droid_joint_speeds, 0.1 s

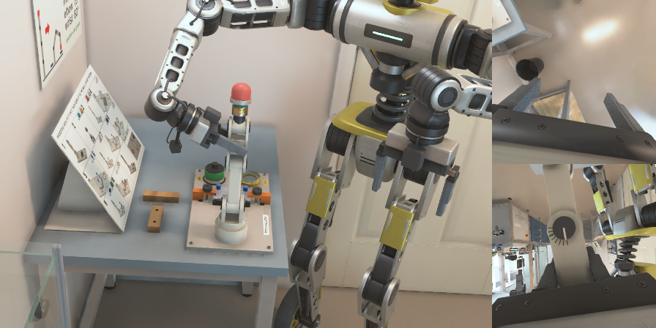R joints 90 44 -121 68 -13 86 51, 428 -182 254, -45 79 -42, -83 -55 -14, 42. L joints 91 38 -76 77 -93 104 -142, 529 236 352, 0 0 -100, 0 100 0, 110. Torso joints 453. Base. Camera 1469 452 936, -74 -44 -51, -55 83 8

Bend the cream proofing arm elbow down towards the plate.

[-0.13, 0.52, 0.13, 0.49, -0.11, -0.30, -0.70, 0.75, 0.00, -0.01, 0.00, -0.02, 0.00, 0.00, -0.01, 0.00, 0.000, 0.000, 0.000, 0.00]
